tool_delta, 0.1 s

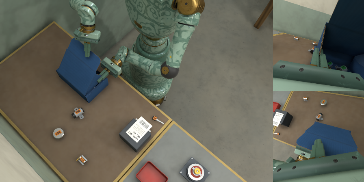R -235 1080 677, -11 84 -53, -98 0 21, 0. L -194 1215 605, -64 -1 -77, -76 -4 64, 2. Base. Camera 1324, 0 91 41, 100 0 0

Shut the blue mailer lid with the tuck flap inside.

R480493511500507500500 L499500500500499500498 B500500500
